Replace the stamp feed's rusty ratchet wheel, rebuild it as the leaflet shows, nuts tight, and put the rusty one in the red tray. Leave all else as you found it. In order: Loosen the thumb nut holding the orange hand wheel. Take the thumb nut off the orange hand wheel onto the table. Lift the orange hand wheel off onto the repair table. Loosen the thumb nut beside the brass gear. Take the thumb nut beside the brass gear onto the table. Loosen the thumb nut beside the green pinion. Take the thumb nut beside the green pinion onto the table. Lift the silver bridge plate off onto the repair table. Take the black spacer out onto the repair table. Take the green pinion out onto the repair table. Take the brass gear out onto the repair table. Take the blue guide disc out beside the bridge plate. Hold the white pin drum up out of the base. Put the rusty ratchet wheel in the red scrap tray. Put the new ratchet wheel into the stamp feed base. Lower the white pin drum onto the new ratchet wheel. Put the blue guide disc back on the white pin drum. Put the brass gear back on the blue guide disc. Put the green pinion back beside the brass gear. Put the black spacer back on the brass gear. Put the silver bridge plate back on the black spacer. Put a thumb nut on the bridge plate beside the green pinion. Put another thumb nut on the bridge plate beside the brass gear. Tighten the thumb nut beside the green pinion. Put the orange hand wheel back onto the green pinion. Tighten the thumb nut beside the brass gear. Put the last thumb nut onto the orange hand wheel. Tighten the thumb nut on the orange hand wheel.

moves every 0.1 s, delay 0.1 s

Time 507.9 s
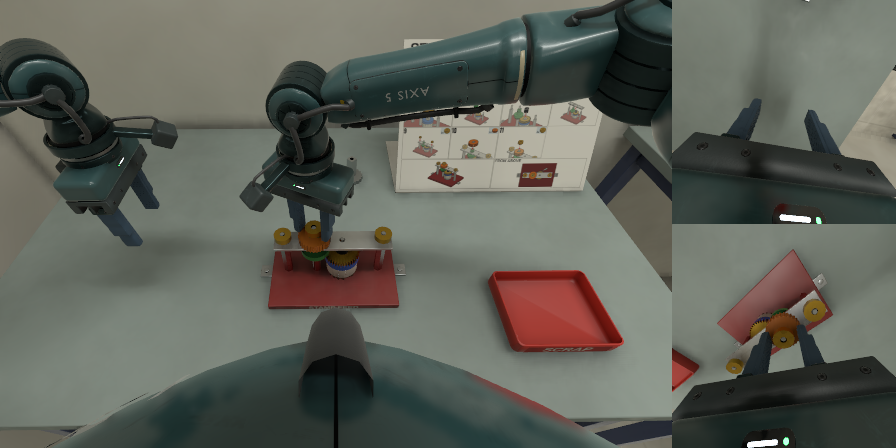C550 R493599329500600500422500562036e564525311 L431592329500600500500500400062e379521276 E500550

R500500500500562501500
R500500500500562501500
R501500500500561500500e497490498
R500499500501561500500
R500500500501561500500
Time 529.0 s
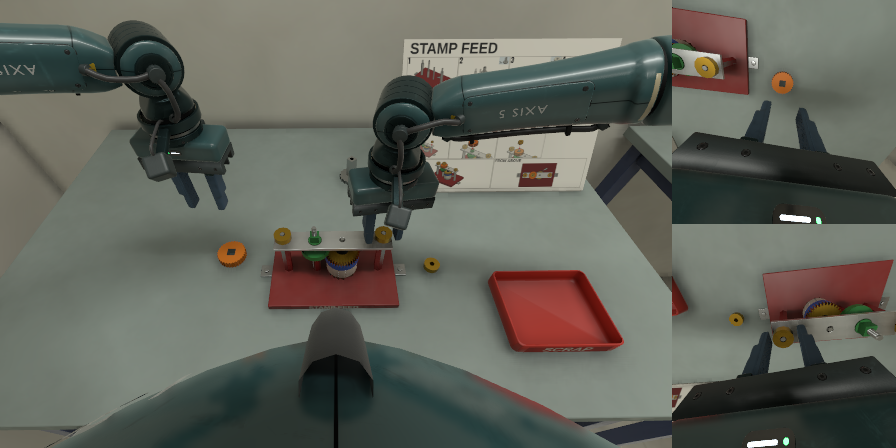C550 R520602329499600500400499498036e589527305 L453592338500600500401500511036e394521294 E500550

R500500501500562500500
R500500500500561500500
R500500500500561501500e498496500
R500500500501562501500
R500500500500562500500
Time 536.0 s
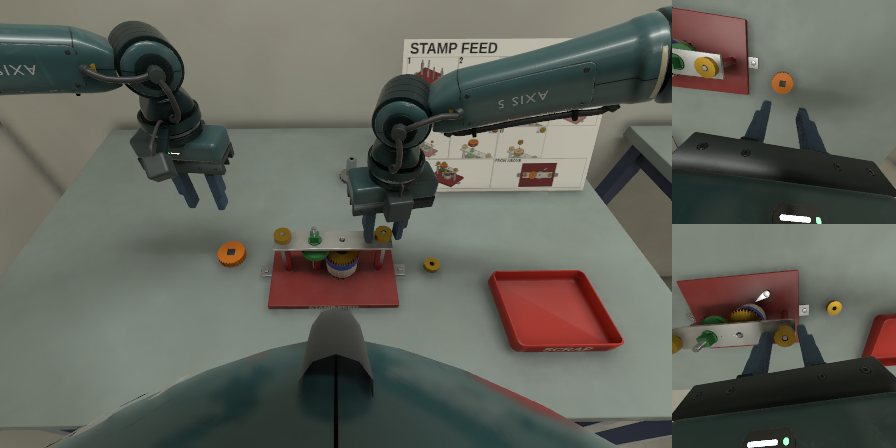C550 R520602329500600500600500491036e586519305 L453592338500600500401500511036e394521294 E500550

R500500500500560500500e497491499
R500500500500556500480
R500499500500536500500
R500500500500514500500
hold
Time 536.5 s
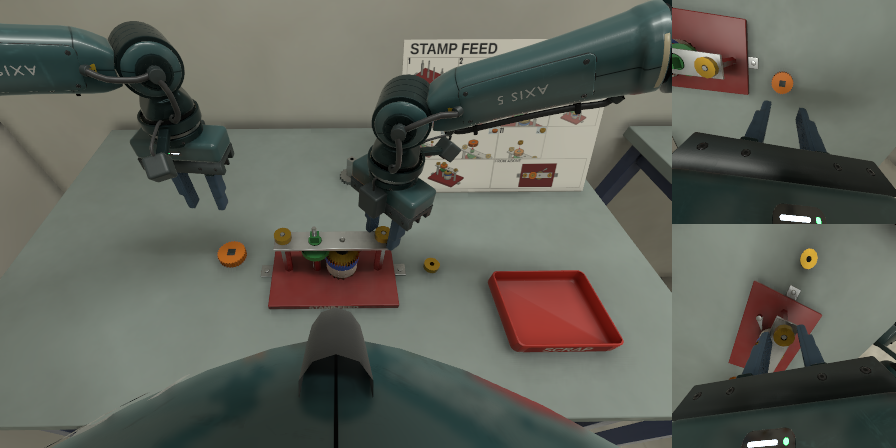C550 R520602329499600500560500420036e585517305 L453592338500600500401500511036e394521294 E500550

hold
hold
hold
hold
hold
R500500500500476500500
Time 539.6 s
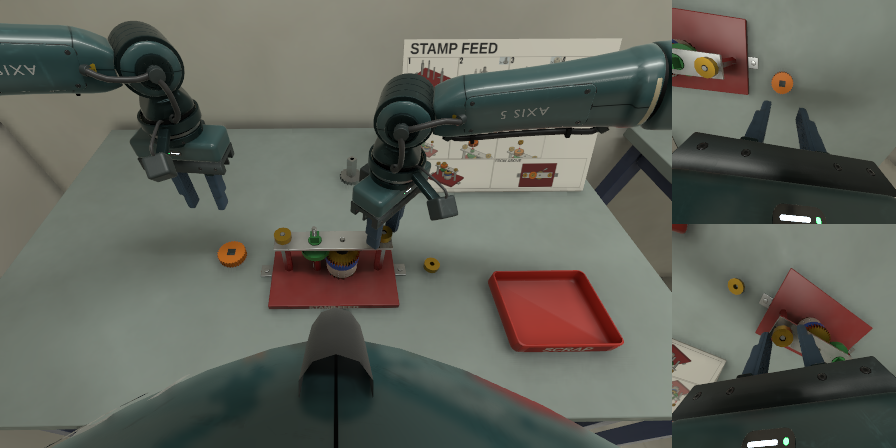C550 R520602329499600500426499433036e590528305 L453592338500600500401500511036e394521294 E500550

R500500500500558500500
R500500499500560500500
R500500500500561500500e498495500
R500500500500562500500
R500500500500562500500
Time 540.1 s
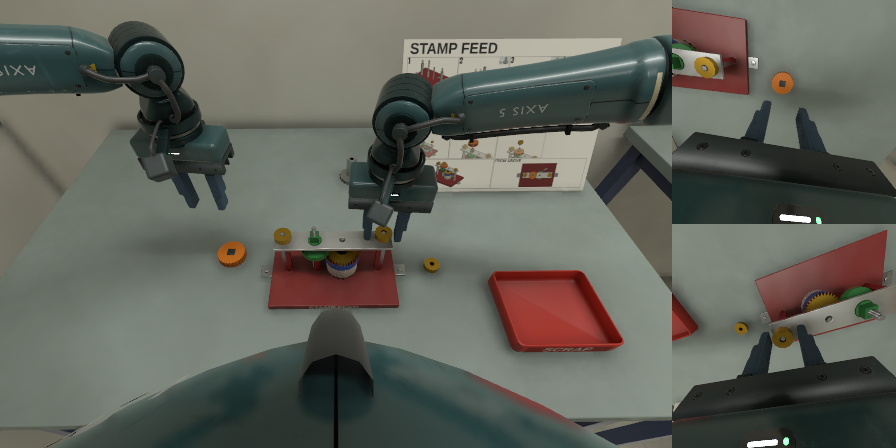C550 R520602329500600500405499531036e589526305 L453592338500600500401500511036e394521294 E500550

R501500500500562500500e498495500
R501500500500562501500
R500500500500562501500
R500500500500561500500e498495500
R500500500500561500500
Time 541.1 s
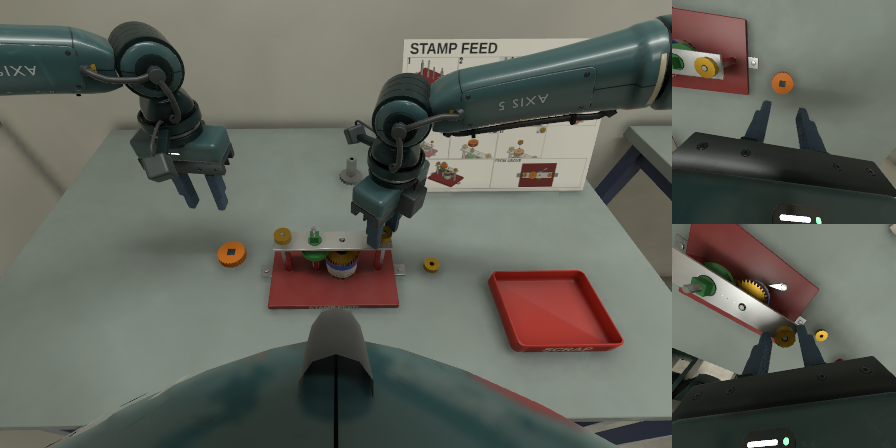C550 R520602329500600500583500556036e587522305 L453592338500600500401500511036e394521294 E500550

R500500500501562500500
R500500500501562500500
R500500500500562500500e497492499
R500500500500561501500
R500500500500555500480
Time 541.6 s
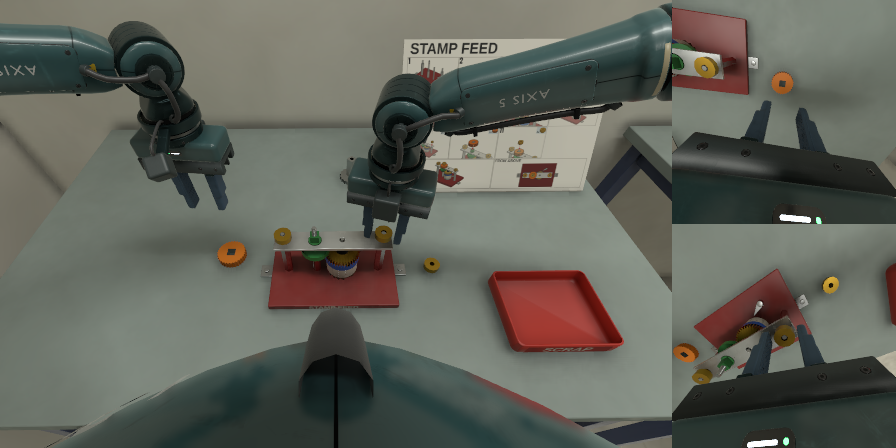C550 R520602329500600500591500459036e586518305 L453592338500600500401500511036e394521294 E500550

R500499500500535500500
R500500500500514500500
hold
hold
R500500500500500500500
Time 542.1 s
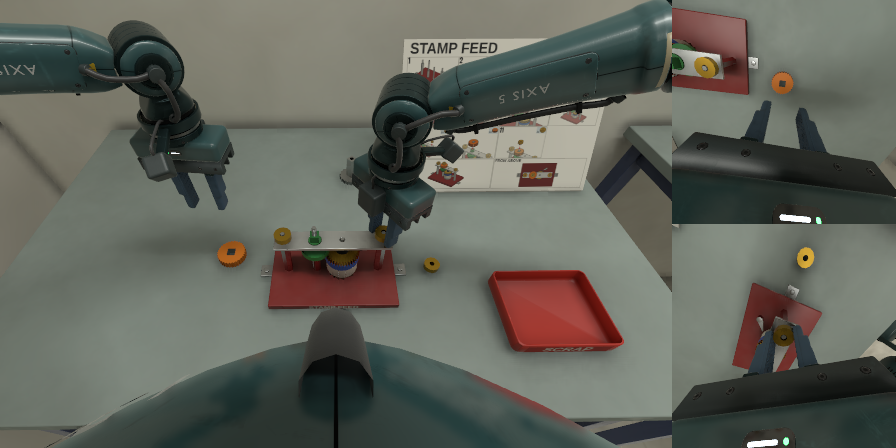C550 R520602329500600500558500418026e585517305 L453592338500600500401500511036e394521294 E500550

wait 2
R500500500500476500500
R500500500500452500500
R500500501500440500500e504505500
R500499501500439500500
R499499501500438500500
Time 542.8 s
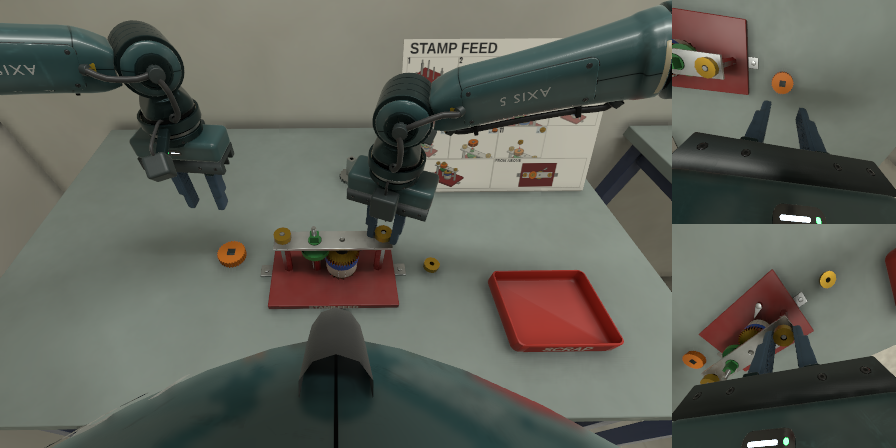C550 R521602329499600500598501482026e586519305 L453592338500600500401500511036e394521294 E500550

R499499501500439500500
R499499501500439500500
R498499501500438500500e500504501
R498499501500438500500
R498498501500437500500
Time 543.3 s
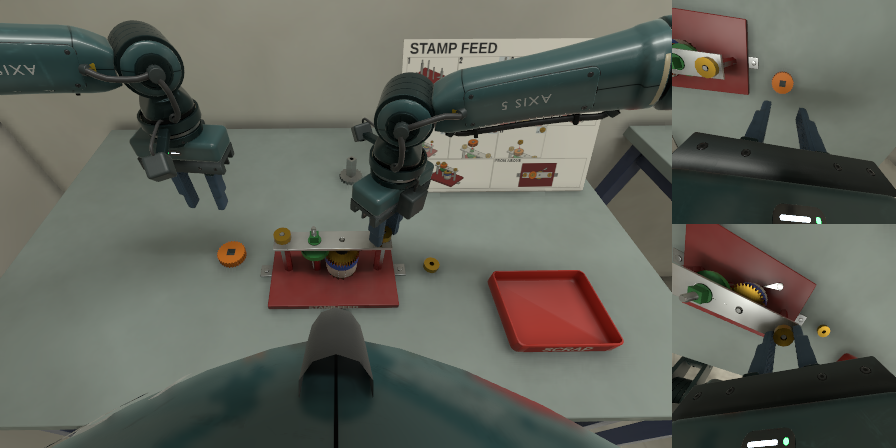C550 R521602329499600500560501580026e588522305 L453592338500600500401500511036e394521294 E500550

R498498500500438500500
R497498500500438500500e501501500
R497498500500438500500
R497498500500438500500
R497498499500438500500
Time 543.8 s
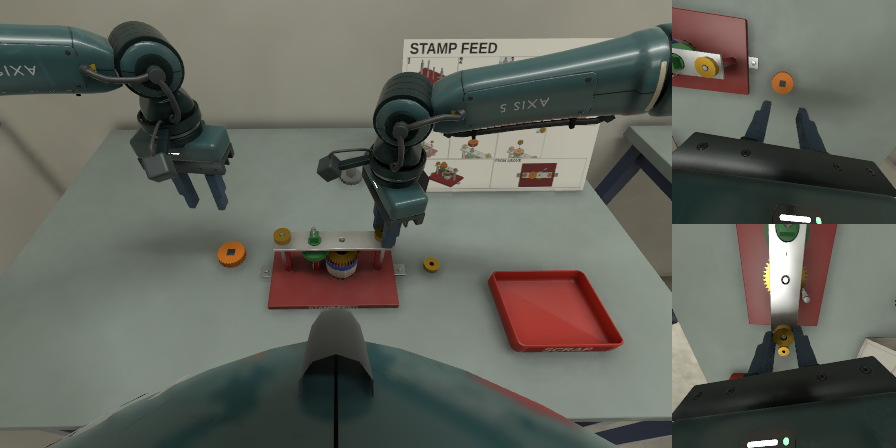C550 R521602329500600500454500589026e589525305 L453592338500600500401500511036e394521294 E500550

R497498499500438500500
R497497499500439500500e501502500
R498497498499438500500
R498497498499438500500
R498497498499438500500e500500500
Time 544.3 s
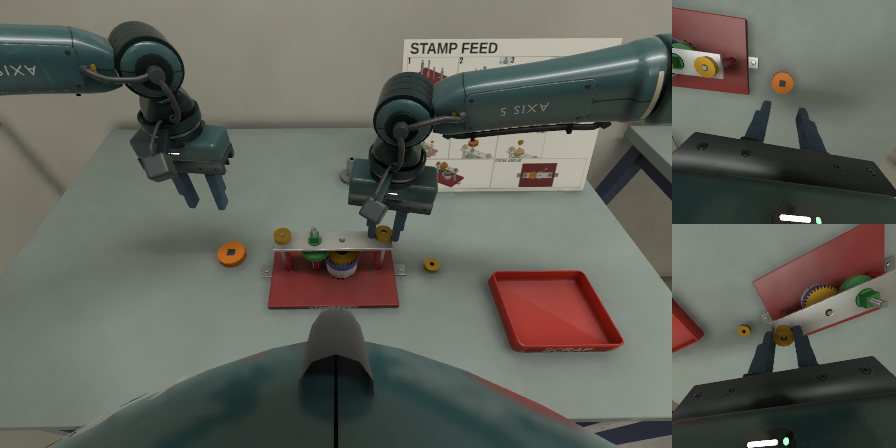C550 R521602329500600500400500498026e590527305 L453592338500600500401500511036e394521293 E500550

R498497498500439500500
R499497498500444500500
R499498499499464500500
R499499499499486500500
hold
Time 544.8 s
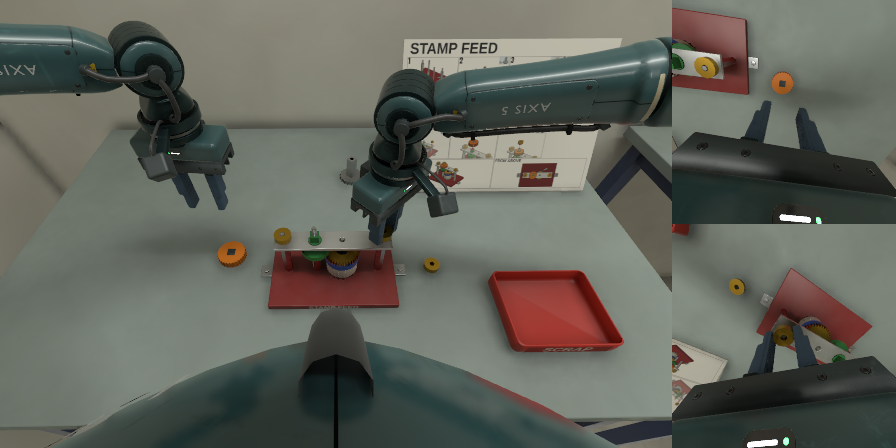C550 R520601329499600500429499429026e590528305 L453592338500600500401500511036e394521294 E500550

R500500499
R500498499 L501500499500501500500
R500490500 L508501497500506500500
R501481501500503500500 L519503494500513500500
R504482510500512500500 L532505490500521500500
R509491520500524500500 L542507488500528500500e525497518
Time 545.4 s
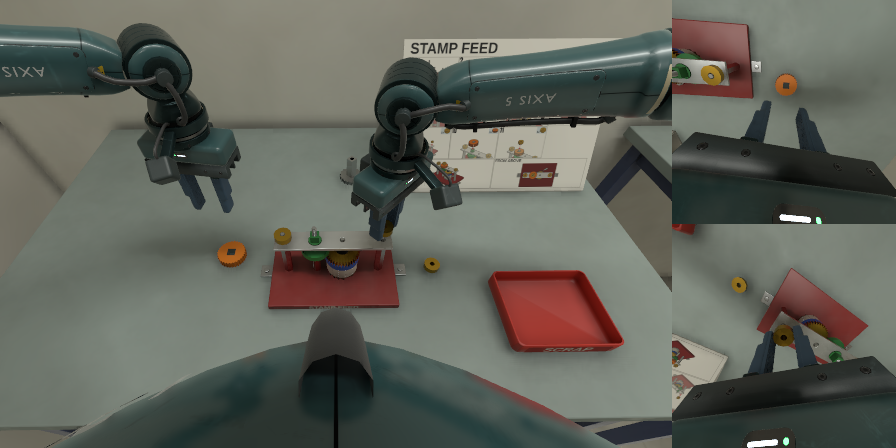C550 R521596329499600500427499431026e591525305 L458593336500600500403500523036e398521297 E500550

R514505532500536500500 L547508486500532500500
R517519539500545500500e496508503 L546507486500531500500
R518530542500549500500e493514505 L536505489500525500500
R517535540501547499500e490518506 L524503493500517500500
R515540536501542499500e487522507 L512502496500508499500
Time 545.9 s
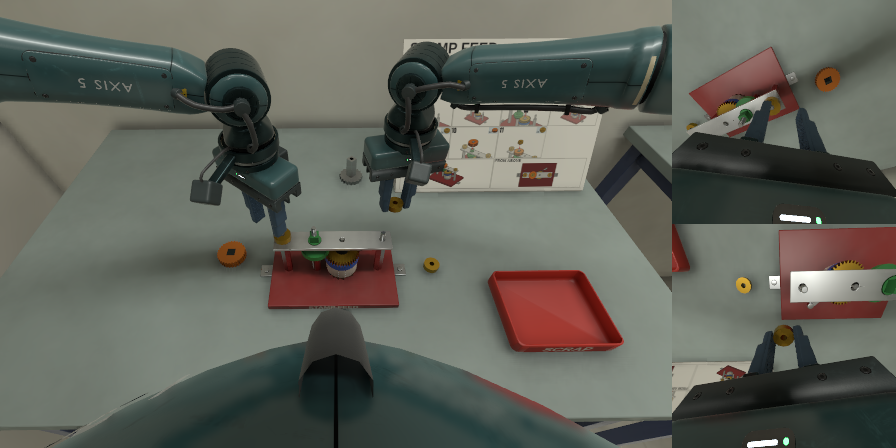C550 R528603348499600499400499497026e588531306 L479596329500600500426500568036e412521305 E500550

R512541529501534500500
R508535517501520500500 L500500500500500500500
R503527507501508500500 L500500500500500500500
R500514502
R500505500500500500500
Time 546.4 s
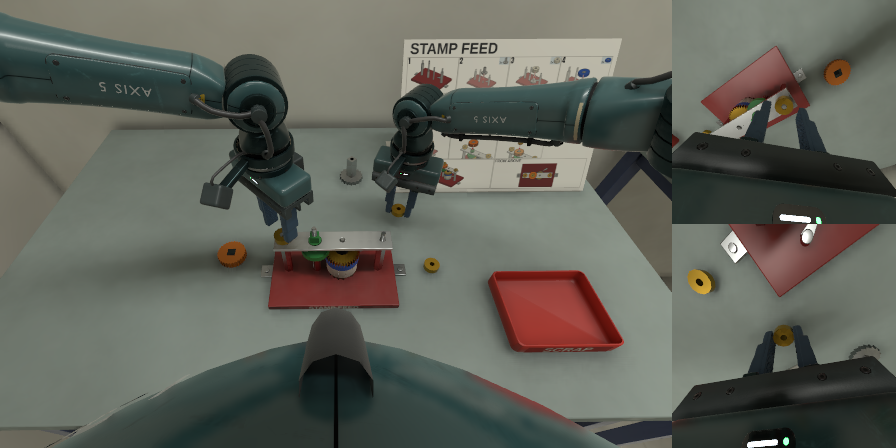C550 R533621358500600500408500538026e583540308 L482597329500600500430500571036e413521306 E500550

hold
hold
R500506500 L500506500
R500512500 L500512501
R500514500 L500515501
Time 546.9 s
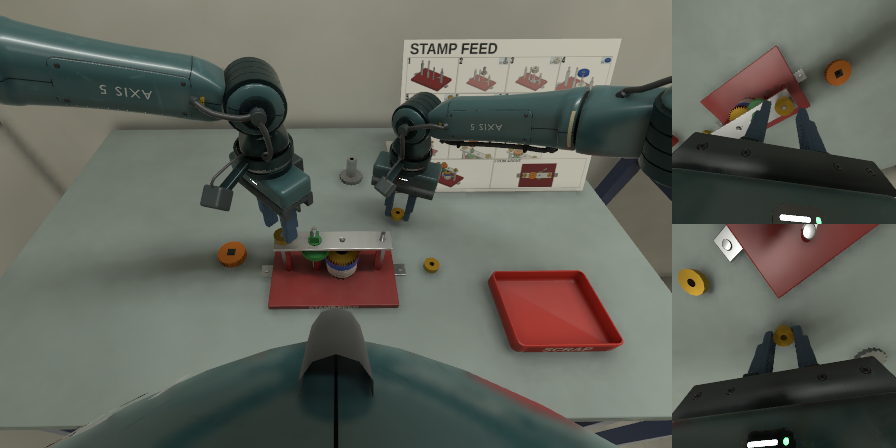C550 R533624358500600500408500538026e583542308 L482599329500600500429500571036e413523306 E500550

R500510500 L500514500
R500505500 L500509499
hold
hold
R500501500500500500510 L500500500500500500480
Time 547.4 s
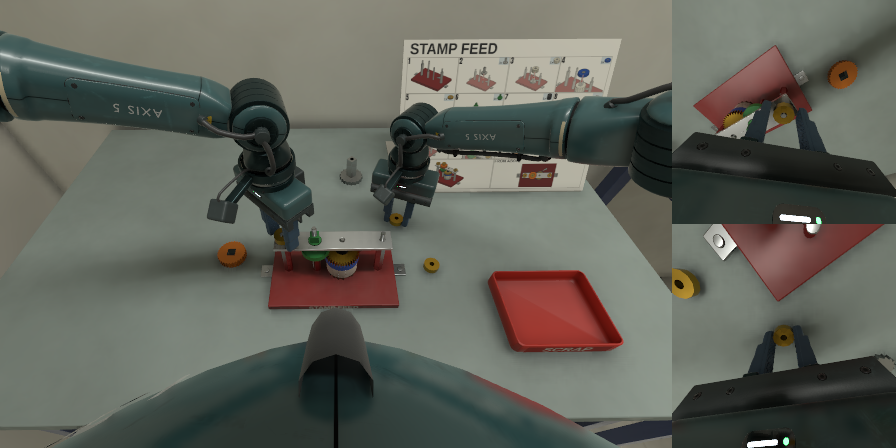C550 R533626358500600500408500538026e582543309 L482603329500600500429500571036e413525307 E500550

hold
hold
hold
hold
hold
R500490500500503500500 L500500500500478500500
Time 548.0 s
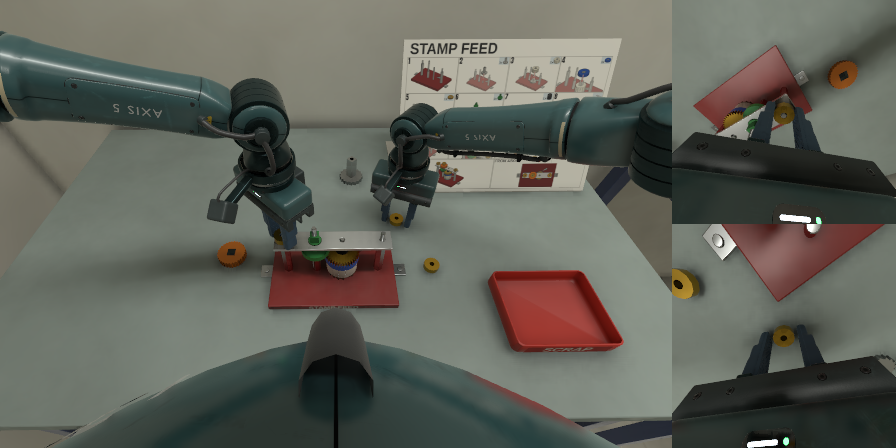C550 R533626358500600500408500538036e582543309 L482603329500600500429500571026e413525307 E500550

R499479499500508500503 L500500500500456500500
R498466498500520500500 L500499500500443500500e502495500
R496458496500532500504 L500499501500440500500
R494454496500542500500 L500499501500438500500
R493457495500547500503e502473497 L500499501500438500500e503494500
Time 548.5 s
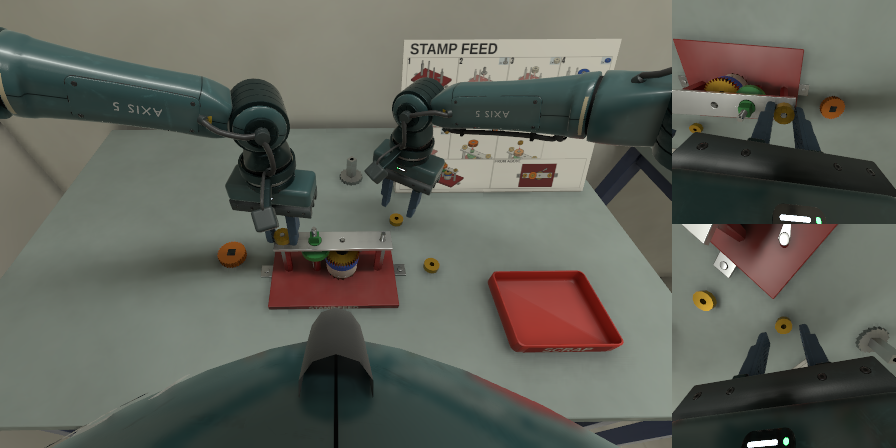C550 R532611357500600501426499567043e585533308 L482603329500600500400500494026e414524307 E500550

R494461494500548500500e500472497 L500499501500438500500
R494466494500546500500 L500499501500438500500
R495474496500537501500 L500499501500438500500
R496482497500526501500 L500499501500438500500e502492499
R499491499500513500500 L500499500500438500500
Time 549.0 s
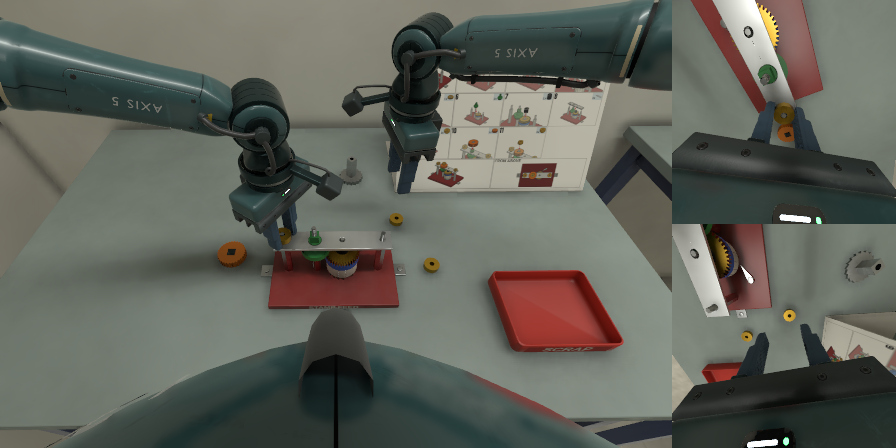C550 R529593354499600500493500600046e585523306 L482603329501600500462500408026e415520306 E500550

L500499500500438500500
L500499500500438500500e503492499
R500500500499500500500 L500499500500438500500
L500499500500438500500
R500500500500500500500 L500499500500439500500e504491499
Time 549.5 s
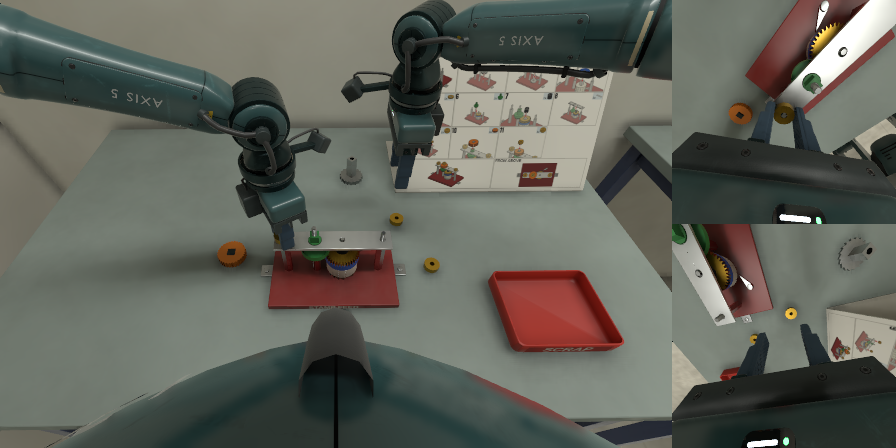C550 R529592354500600500500500600046e585522306 L482603329500600500558500418026e417517306 E500550

L500499500500438500500
L500499500500438500500
L500499500500438500500e507490499
L500499500500439500500
R500500500 L500499500500438500500
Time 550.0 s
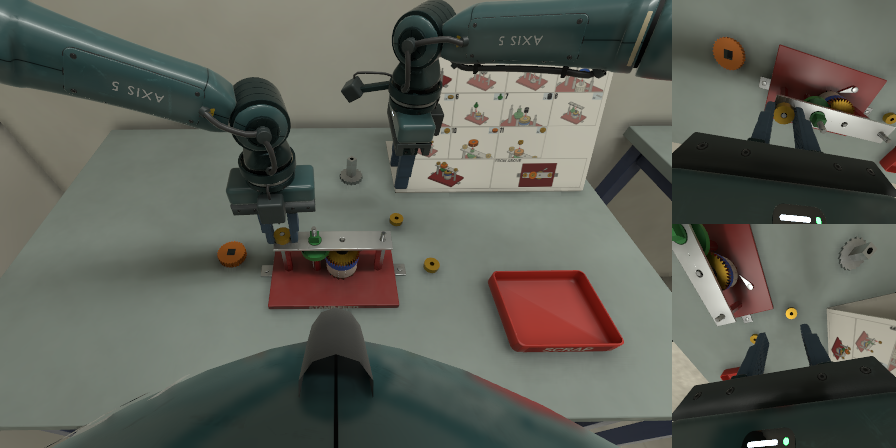C550 R529592354500600500500500600046e585522306 L482603329500600500596500527026e420512305 E500550

L500499500500439500500
L500499500500441500500e501497499
L500499501500447500510
L500499501500467500500
L500499500500492500500
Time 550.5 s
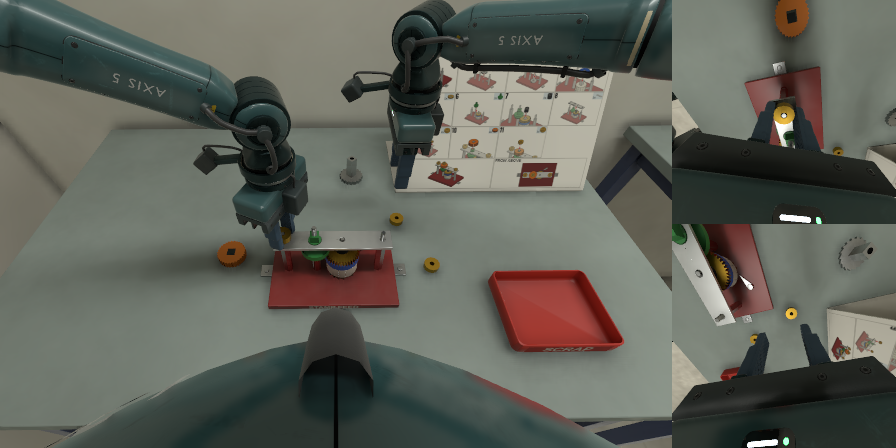C550 R529592354500600500500500600046e585522306 L482602329500600500528500596031e422509305 E500550

L500500499500522500500
L500500499500546500500
L500501500500557500500
L500501500500561500500
L500500500500562500500
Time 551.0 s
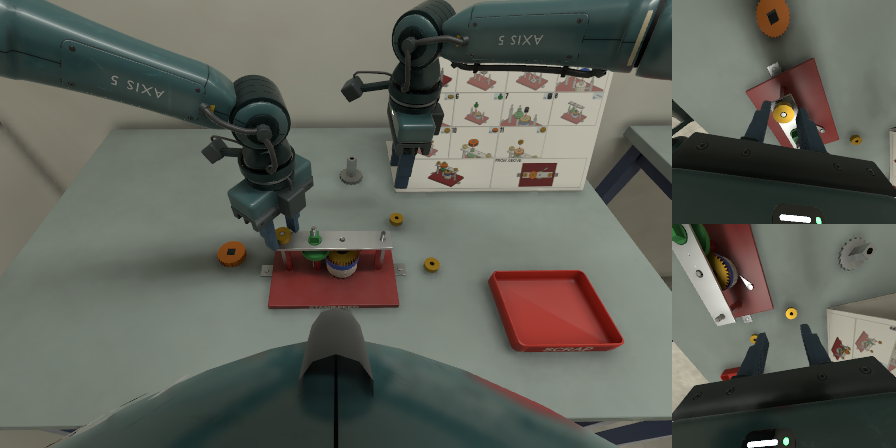C550 R529592354500600500500500600046e585522306 L482602329500600500578500562036e419513306 E500550

L499500500500561500500e496507501
L500500500500561500500
L500500500500562500500
L500500500500562500500
L500500500500562500500
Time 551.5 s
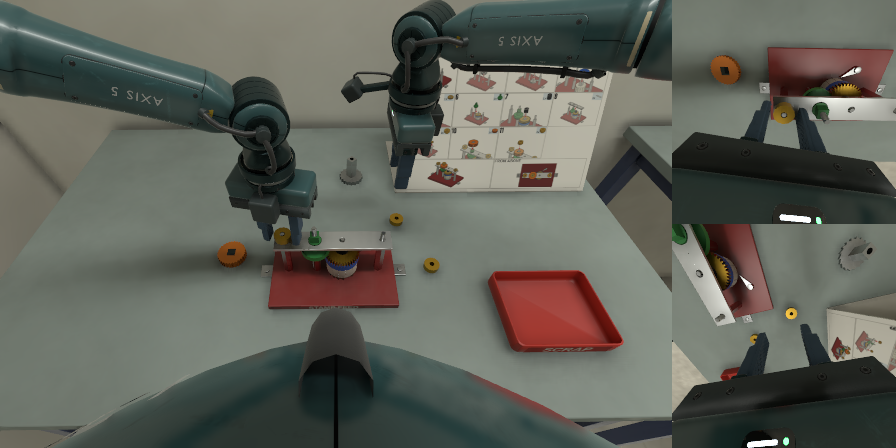C550 R529592354500600500500500600046e585522306 L482602329500600500590500457036e416518306 E500550

L500500500500561500500e497505500
L500500500500561500500
L500500500500562500500
L500501500500562500500
L500500500500562500500e498503500
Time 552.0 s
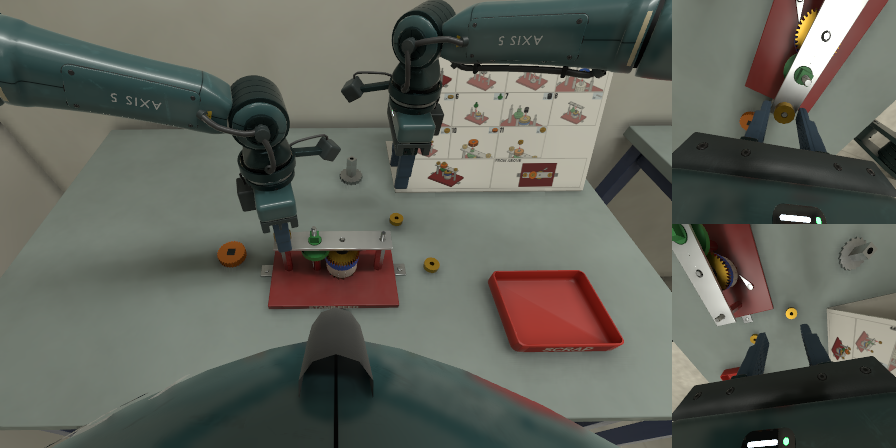C550 R529592354500600500500500600046e585522306 L482602329500600500501500400036e415521306 E500550

L500500500500562500500
L500500500500561500500
L500501500500561500500
L500500500500562500500e499503500
L500500500500561500500
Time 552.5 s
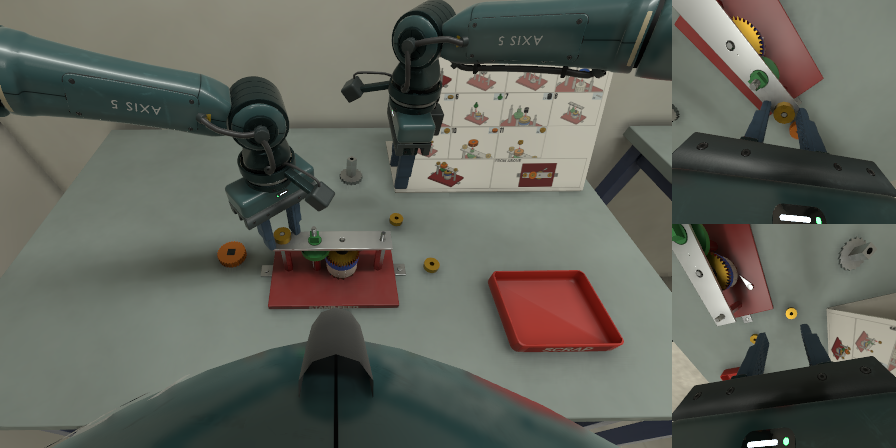C550 R529592354500600500500500600046e585522306 L482603329501600500411501455036e414524306 E500550

R500500500 L501499500500560500500
L500500500500556500480
L500500500500536500500
hold
L500500500500502501500
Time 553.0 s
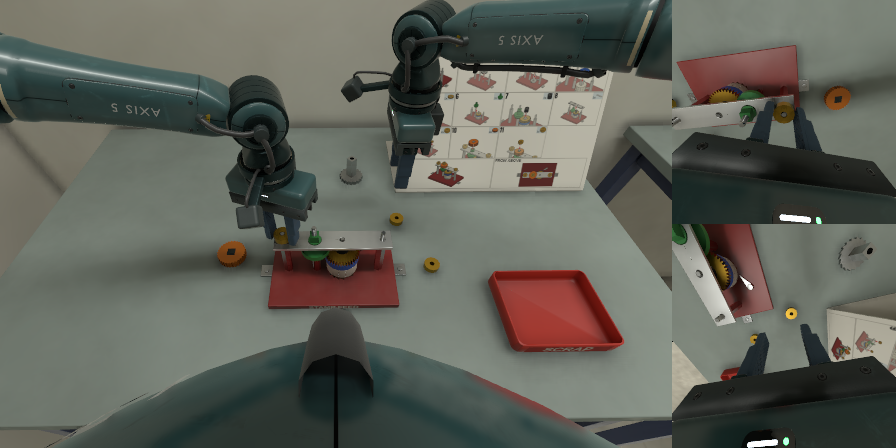C550 R529592354500600500500500600046e585522306 L482602329501600500408501539027e413526306 E500550

hold
hold
L500500500500500500500
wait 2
L500500500500476500500e502495500
L500500500500452500500
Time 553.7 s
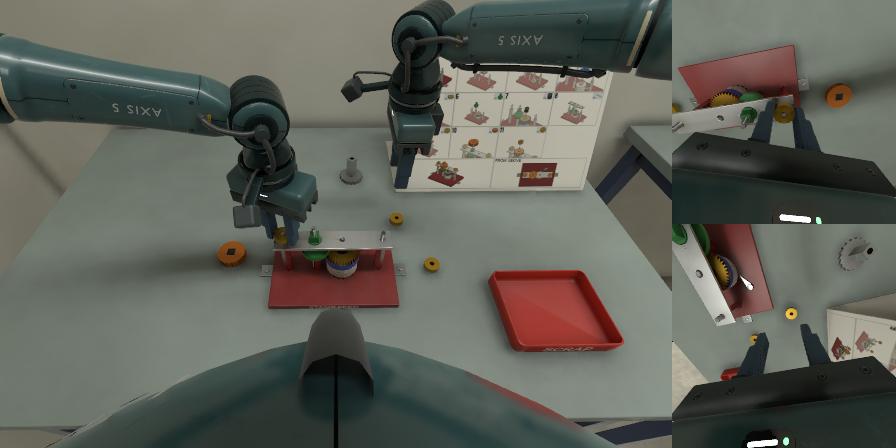C550 R529592354500600500500500600046e585522306 L482602329500600500404500528026e413525306 E500550

L500500500500441500500
L500500500500439500500
L500500500500438500500e503494500
L500500500500439500500
L500500500500439500500
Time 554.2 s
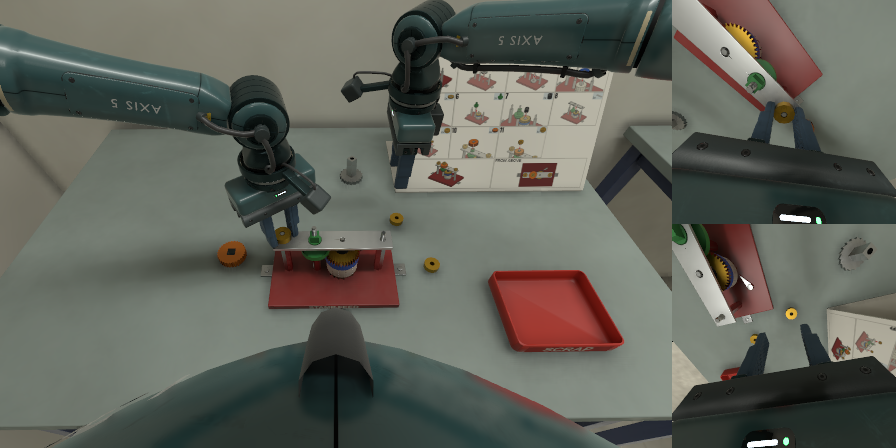C550 R529592354500600500500500600046e585522306 L482602329500600500431500427026e414522306 E500550

L500500500500438500500e503494500
L500500500500438500500
L500500500500438500500
L500500500500438500500e503494500
L501500500500438500500
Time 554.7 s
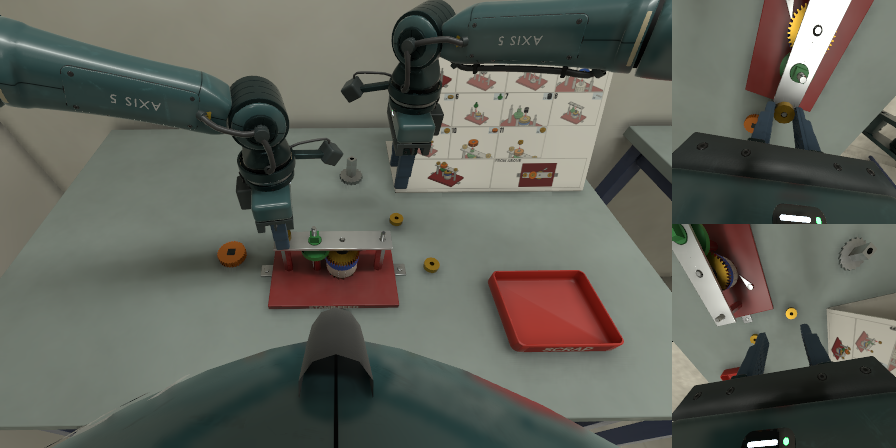C550 R529592354500600500500500600046e585522306 L482602329500600500535500406026e415520306 E500550

L500500501500439500500
L500500501500439500500e504492499
L500500501500438500500
L500500501500438500500
L500500501500438500500
